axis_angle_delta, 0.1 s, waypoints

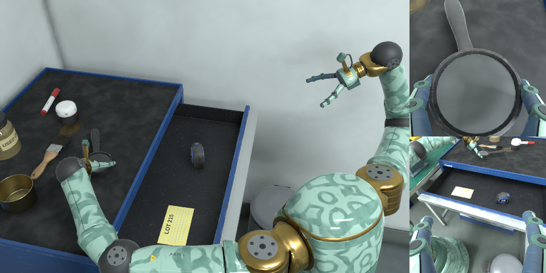R 302 -170 1091, 37 78 -50, 91 -41 4, 83, tips 0 -50 96, 0 49 97. L 578 327 880, 63 -46 -63, -59 -81 0, 77, tips 0 44 97, 0 -44 97. Camera -183 456 1609, 63 -40 -67, -53 -85 0

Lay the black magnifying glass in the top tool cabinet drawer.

right position: 0.0 0.0 0.0; rotation: 0.25 -0.97 -0.02 0.1
left position: -3.1 -5.3 1.6; rotation: -0.37 -0.69 0.62 0.5; gripper: 6.2; thumb: 0.0 -4.2 -0.5; index: 0.0 5.8 -1.3
